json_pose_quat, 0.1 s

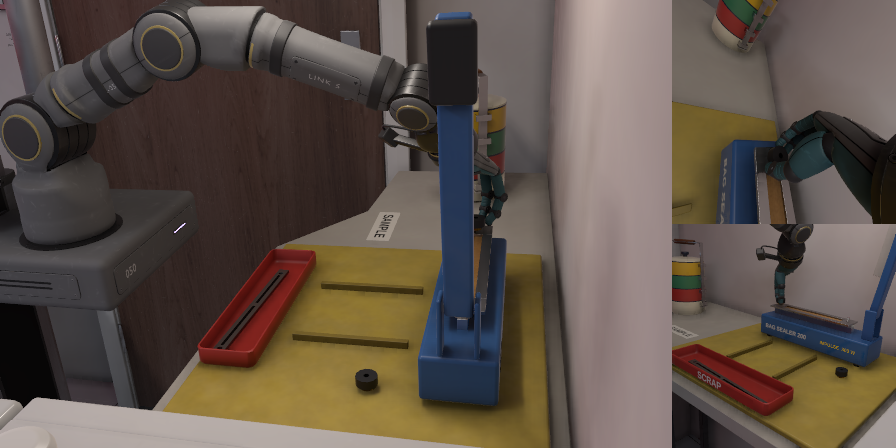R 656 76 116, 0 -1 -100, 67 75 -1, 23, tips 13 21 105, 18 57 105, 3 56 105. Base. Camera 716 -825 491, -26 89 -39, 97 25 -7
{"arm": {"position": [0.656, 0.076, 0.116], "rotation": [0.002, 0.357, 0.934, -0.007], "gripper": 0.023, "thumb": [0.013, 0.021, 0.105], "index": [0.018, 0.057, 0.105], "middle": [0.003, 0.056, 0.105]}, "base": [0.000, 0.000, 0.000]}

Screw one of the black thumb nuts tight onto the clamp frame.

{"arm": {"position": [0.656, 0.076, 0.115], "rotation": [-0.003, 0.493, 0.870, -0.001], "gripper": 0.003, "thumb": [0.016, 0.054, 0.090], "index": [0.017, 0.037, 0.097], "middle": [0.003, 0.047, 0.101]}}
